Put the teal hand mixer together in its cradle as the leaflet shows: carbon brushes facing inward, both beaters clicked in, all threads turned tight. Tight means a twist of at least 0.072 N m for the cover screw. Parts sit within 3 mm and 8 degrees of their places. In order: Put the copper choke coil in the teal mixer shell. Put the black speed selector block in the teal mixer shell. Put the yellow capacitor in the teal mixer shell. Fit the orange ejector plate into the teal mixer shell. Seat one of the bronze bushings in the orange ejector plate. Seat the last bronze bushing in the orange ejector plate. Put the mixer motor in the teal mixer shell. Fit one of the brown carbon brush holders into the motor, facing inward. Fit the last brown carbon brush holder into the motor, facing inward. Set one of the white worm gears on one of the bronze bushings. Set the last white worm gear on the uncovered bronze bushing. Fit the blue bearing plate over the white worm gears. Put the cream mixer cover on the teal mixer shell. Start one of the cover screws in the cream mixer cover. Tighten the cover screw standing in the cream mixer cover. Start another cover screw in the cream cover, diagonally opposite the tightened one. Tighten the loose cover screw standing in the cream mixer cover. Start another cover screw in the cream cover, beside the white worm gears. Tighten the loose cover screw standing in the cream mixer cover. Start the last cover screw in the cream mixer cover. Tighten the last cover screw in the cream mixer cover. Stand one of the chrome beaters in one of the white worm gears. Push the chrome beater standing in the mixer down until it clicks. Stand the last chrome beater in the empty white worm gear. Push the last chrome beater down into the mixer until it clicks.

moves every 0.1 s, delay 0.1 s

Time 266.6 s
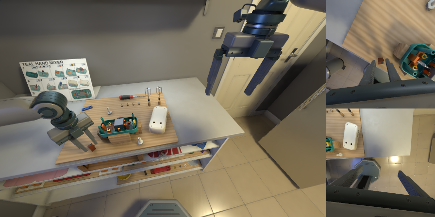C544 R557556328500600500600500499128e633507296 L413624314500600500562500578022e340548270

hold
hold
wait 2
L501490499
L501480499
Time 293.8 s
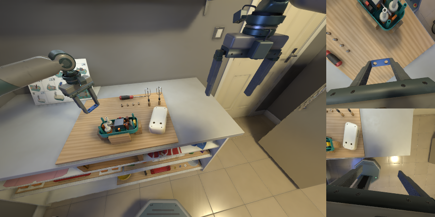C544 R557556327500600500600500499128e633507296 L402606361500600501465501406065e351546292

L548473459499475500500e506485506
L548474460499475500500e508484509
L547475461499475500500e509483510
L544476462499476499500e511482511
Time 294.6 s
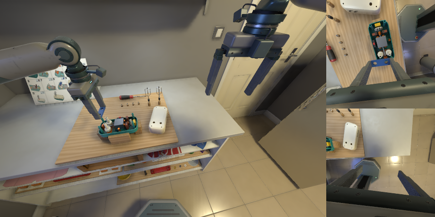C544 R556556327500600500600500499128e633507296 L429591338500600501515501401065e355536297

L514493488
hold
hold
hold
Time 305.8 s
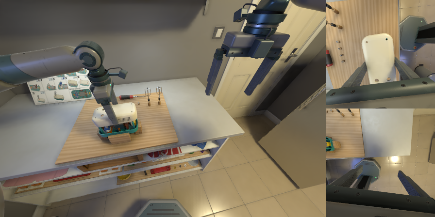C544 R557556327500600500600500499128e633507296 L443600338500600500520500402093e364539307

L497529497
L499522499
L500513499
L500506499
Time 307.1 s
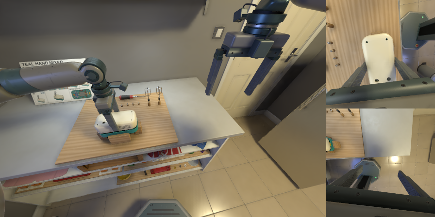C544 R556556327500600500600500499128e633507295 L442607338500600500519500402093e363544307

L501499499
L501501499
L501504499
hold
hold
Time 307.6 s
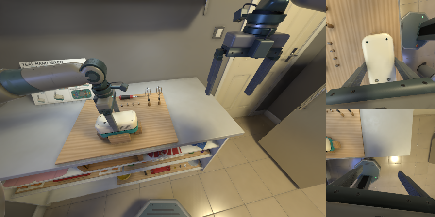C544 R556556327500600500600500499128e633507295 L443608338500600500519500402093e363545307

hold
hold
L500501499
L500503499
L500503499
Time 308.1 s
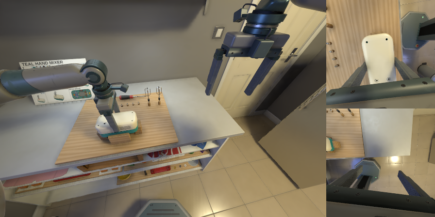C544 R556556327500600500600500499128e633507295 L443609338500600500519500402093e363545307

hold
L500501499
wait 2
L500501499500500500510
L500501499500500500509
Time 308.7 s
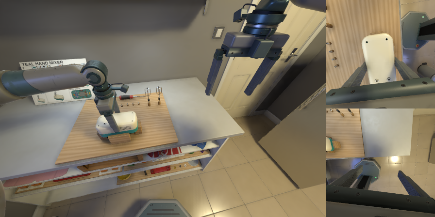C544 R556556327500600500600500499128e633507296 L443610338500600500519500402103e363545308

hold
hold
L500494498
L500484499
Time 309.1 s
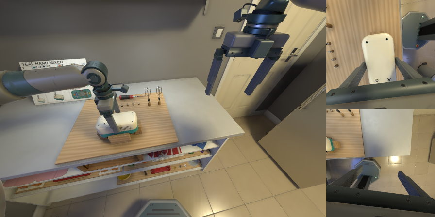C544 R556556327500600500600500499128e633507295 L443609338500600500519500402102e363545307

L500472501500498500500
L499462504500496500500
L496463513500489500500e504480501
L492473527500478500500e506484503
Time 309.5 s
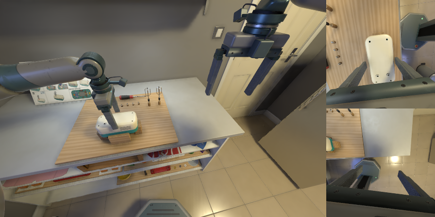C544 R556556327500600500600500499128e633507296 L442599341500600500526500403102e364541307

L487485543500467500500
L483496556500457500500
L481504564500450500460
L480510567500447500460
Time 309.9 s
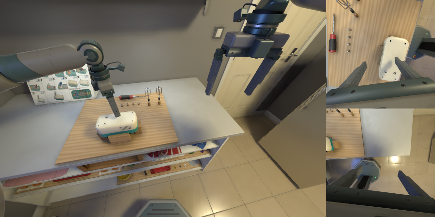C544 R556556327500600500600500499128e633507296 L438597356501600499561499421091e367538310

L479516568501446501460e520505519
L479522568501447501463e523506521
L480528566501449501500
L481533562502452501500
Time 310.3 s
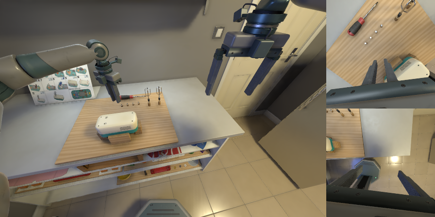C544 R556556327500600500600500499128e633507295 L431604380501600498597499475025e373540316

L483538553502458501500
L486541543502466501500
L490541530501476501500
L494538519501485501500
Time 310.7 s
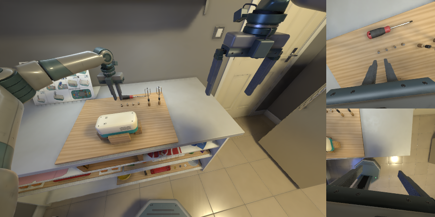C544 R556556327500600500600500499128e633507295 L427617393500600499599500511025e380547321

L497530510502492500500
L499518504502496500500
hold
hold
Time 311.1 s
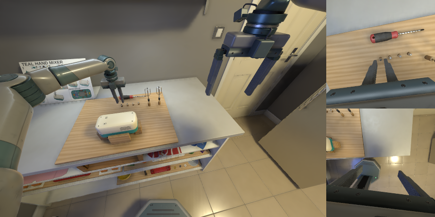C544 R556556327500600500600500499128e633507295 L426623395500600500599500516025e381551322

hold
L500500499500500500500
hold
L500502499
L501506500
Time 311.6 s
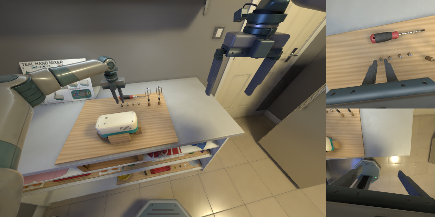C544 R556556327500600500600500499128e633507295 L426624395500600500599500516025e381551322

L501510500
L501512500
L500511500
L500509499
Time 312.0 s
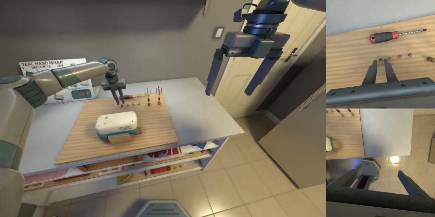C544 R556556327500600500600500499128e633507295 L426627396500600500599500516025e382553323

Le503501503
hold
L500500499
hold
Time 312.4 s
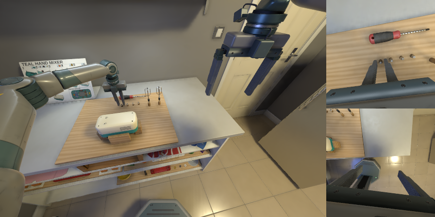C544 R556556327500600500600500499128e633507295 L426629396500600500599500516025e382553323

L500500499500500500475
hold
hold
hold
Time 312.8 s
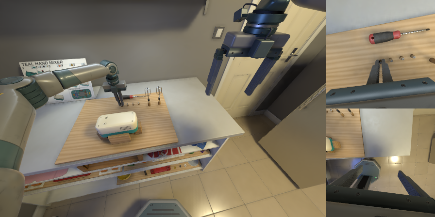C544 R556556327500600500600500499128e633507295 L426629396500600500599500516008e382553323

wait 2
L500489499
L500478497500499500500
L500466488500493500500
L499460475500486500500
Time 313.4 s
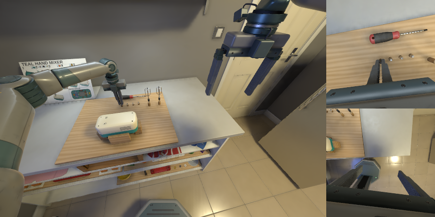C544 R556556327500600500600500499128e633507295 L426622394500600500598500520008e381551322

L499457459500476500500e476478482
L499457447500469500500e469478475
L499459439499463500500e467479471
L499462434499460499500e468479469
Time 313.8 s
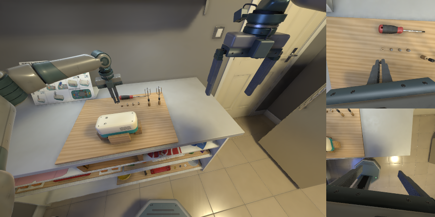C544 R556556327500600500600500499128e633507295 L426610378500600501586500551008e371544315

L499465431499459499500
L499467430498458499500
L499468428498457499500
L499470428498457499500
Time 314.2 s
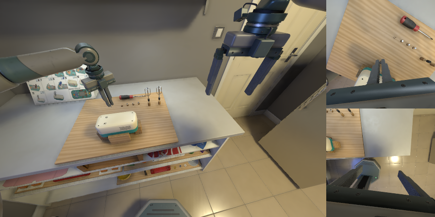C544 R556556327500600500600500499128e633507295 L426598357500600501554499584008e361538303

L499474431499458500500
L499478434499460500500
L499483441498465500500e483490474
L499488449498469500500e486491478
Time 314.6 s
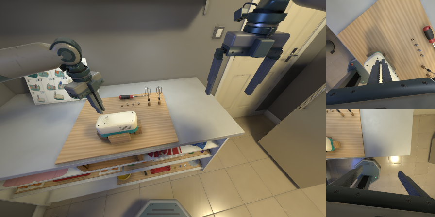C544 R556556327500600500600500499128e633507296 L425592339500600501519499598008e353534293

L500494460499476500500
L500500470499482500500
L500502482
hold
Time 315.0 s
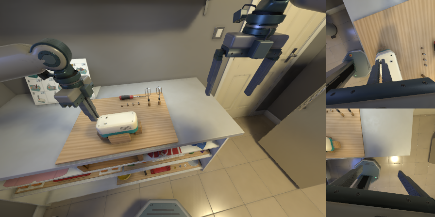C544 R556556327500600500600500499128e633507296 L425592328500600500496500600008e350534289

hold
L501500498500499500500
hold
hold
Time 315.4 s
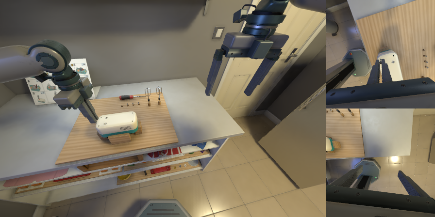C544 R556556327500600500600500499128e633507296 L425592328500600500494500600008e350534288

L500499499
L500500499500499500500
L500505499500494500500
L500511499500489500500
L500513499500489500500
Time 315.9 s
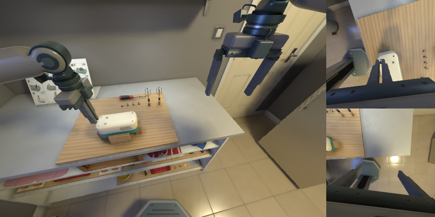C544 R556556327500600500600500499128e633507296 L425595328500600500487500599008e350534288

L500513499
L501510499
L501508499
L501507499
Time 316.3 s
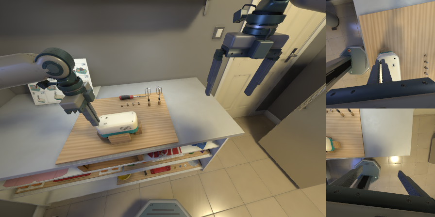C544 R557556327500600500600500499128e633507296 L425598328500600500483500599008e350536288

L500507499
L500505499
hold
hold
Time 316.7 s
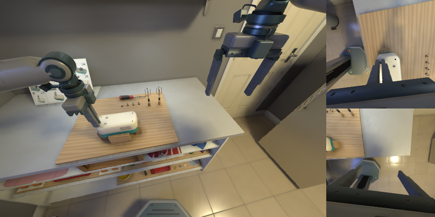C544 R557556327500600500600500499128e633507296 L425600328500600500483500599008e350537288

hold
L501502499
L501503499
L500504499
L500504499500501500500
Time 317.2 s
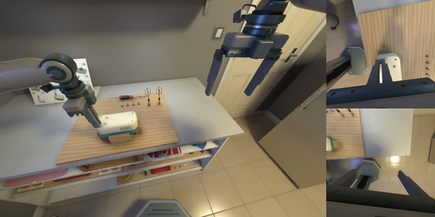C544 R557556327500600500600500499128e633507296 L425601328500600500483500599008e350537289

L501503499501509499500
L501501499500520500500
L501501499500539500500
L500501500500556500500e501504502
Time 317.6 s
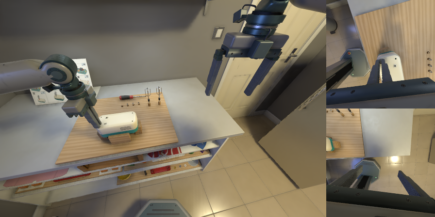C544 R557556328500600500600500499128e633507296 L425601328500600500502500600008e350538289

L501501500500568500500
L501501499500573500500
L501501499500575500500e501503502
L501501499500576500500
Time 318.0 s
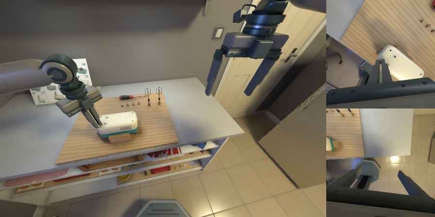C544 R557556328500600500600500499128e633507296 L425601328500600500577500564008e350539289

L501501499500576500500
L501501499500577500500
L501501499500577500500
L500501499500577500500e501505502
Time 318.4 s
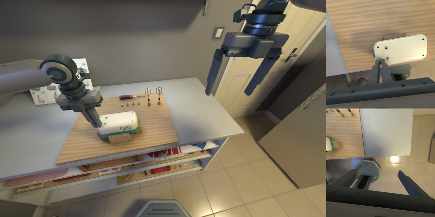C544 R556556328500600500600500499128e633507296 L425601328500600500599500485008e350541289

L500501499500576500500
L500501499500576500500
L500501499500576500500
L500501499500577500500e502504503
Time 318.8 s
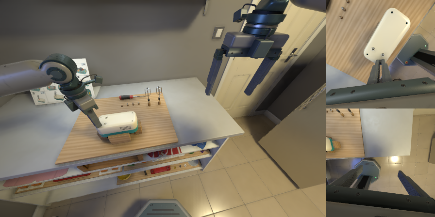C544 R556556328500600500600500499128e633507296 L425601328500600500564500423008e349542290

L500501499500577500500
L500501499501577500500
L500501499501576500500
L500501499501576500500e502503502
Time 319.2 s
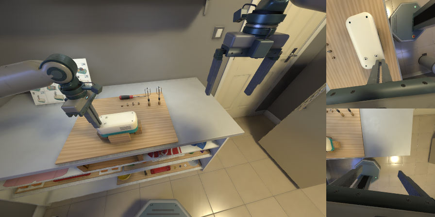C544 R556556328500600500600500499128e633507296 L425601328500600500485500401008e350544290

L500501499500576500500
L500501499500577500500
L500501499500577500500
L500501499501577500500
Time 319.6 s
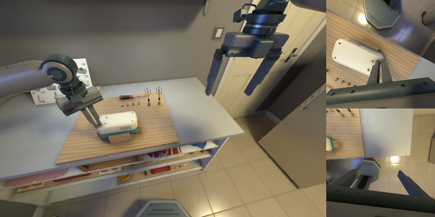C544 R556556328500600500600500499128e633507296 L425601328500600500417500445008e350545290

L500501499501576500500e501503501
L500501499500576500500
L500501500500576500500
L500501500500575500500
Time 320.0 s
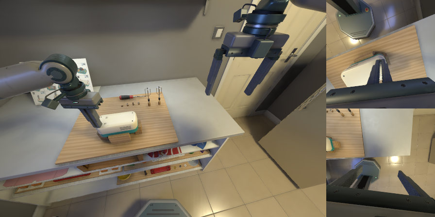C544 R556556328500600500600500499128e633507296 L425601328500600500403500525008e350546291

L500501500500567500500
L500501500500556500500
L500501499500538500500
hold
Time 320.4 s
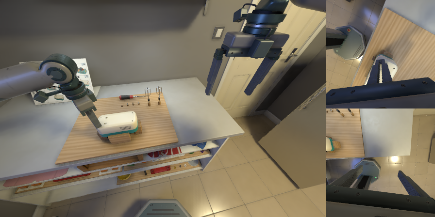C544 R556556328500600500600500499128e633507296 L425601328500600500438500578008e350548291

hold
hold
hold
hold
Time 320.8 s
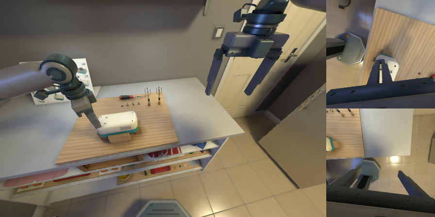C544 R556556328500600500600500499128e633507296 L425601328500600500444500583008e350548291

L501500500500491500510e501496501
L501499500500479500507
L501499500500460500500
L501498499500444500500
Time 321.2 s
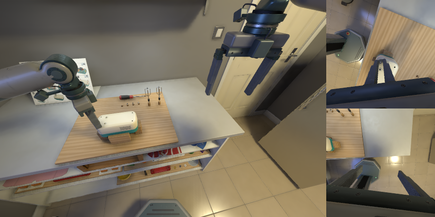C544 R557556327500600500600500499128e633507296 L425601328500600500424500565015e350547291

L500498498500433500500
L500499498500427500500e501495500
L500499499500425500500
L500499499500424500500
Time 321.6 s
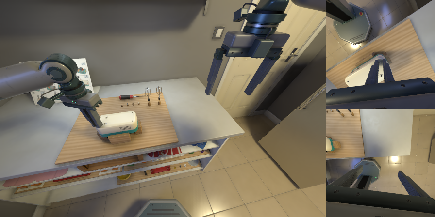C544 R556556327500600500600500499128e633507296 L425601328500600500400500502015e350546290

L500499499500424500500
L501499499500424500500e501493500
L501499499500425500500
L501499499500425500500
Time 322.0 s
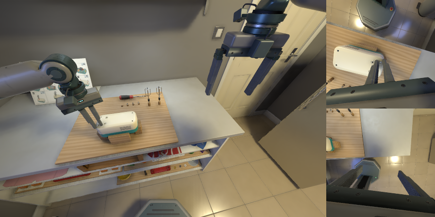C544 R556556327500600500600500499128e633507296 L425601328500600500440500420015e350544290

L500499499500424501500
L500499499500424501500
L500499499500424500500e501494500
L500499499500424500500
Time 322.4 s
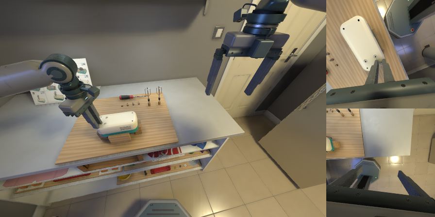C544 R557556327500600500600500499128e633507296 L425601328500600500509500400015e350543290

L500499499500424500500
L500499499500424500500
L500499499500424500500
L501499499500424500500e500495500
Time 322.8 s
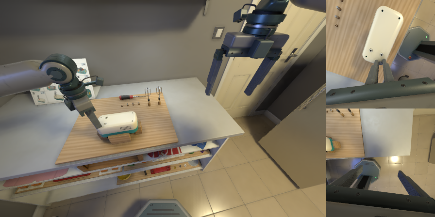C544 R556556327500600500600500499128e633507296 L425601328500600500580500440015e350542289

L501499499500424500500
L501499498500425500500
L500499498500425500500e501495500
L500499499500424500500
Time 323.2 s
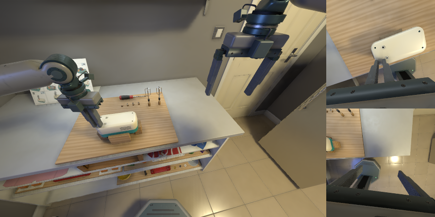C544 R556556327500600500600500499128e633507296 L425601328500600500596500529015e350540289

L500499499500424500500
L501499499500424500500e501493500
L501499499500424500500
L501499499500426500500
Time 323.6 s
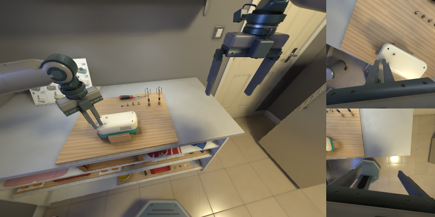C544 R557556327500600500600500499128e633507296 L425601328500600500552500586015e350538289

L500499499501434500500
L500499499501445500500
L500500499500463500500
hold
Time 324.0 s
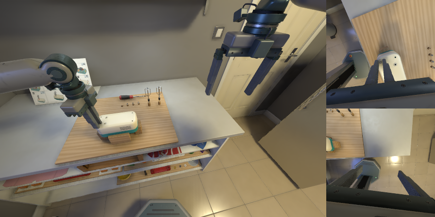C544 R556556327500600500600500499128e633507296 L425601328500600500487500599015e350537289

hold
hold
hold
hold
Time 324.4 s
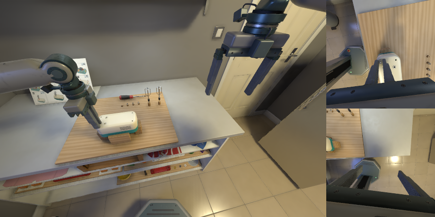C544 R556556327500600500600500499128e633507296 L425601328500600500483500599015e350537289

L500499499501509500485
L500499499501521500500
L500499499500540500500e500500501
L500499499500556500500
